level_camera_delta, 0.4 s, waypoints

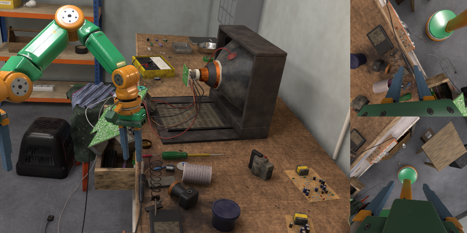R -306 415 514, 0 100 0, -63 0 -78, 80. L -70 572 833, 11 99 -8, -94 13 31, 28. Camera 706, 4 47 88, 100 -8 0

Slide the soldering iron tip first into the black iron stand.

R500500500 L517566502500457496500
